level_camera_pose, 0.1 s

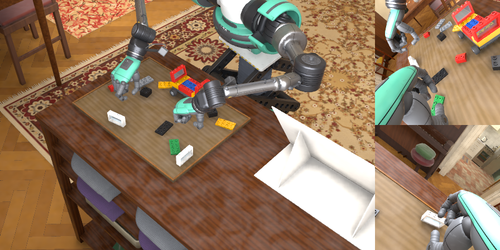R -207 1052 1198, -1 99 -14, -62 -11 -77, 14, tips 17 25 106, 17 66 107, 6 44 74, -10 40 67, -21 39 60. L -1 1056 1074, 1 100 0, 75 0 -66, 12, tips 17 -28 107, 18 -65 108, 7 -44 75, -10 -40 66, -22 -39 59. Base. Camera 1969, -1 70 71, 100 1 0
R448763550499599486438489423014t500500500i500500500m500500500r500500500l500500500 L500764519501600500575500434012t500500500i500500500m500500500r500500500l500500500 B500500500

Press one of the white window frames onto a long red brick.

R441767545499600495444495417011t500505499i500497499m500500499r500500499 L496768507500600499575500434012
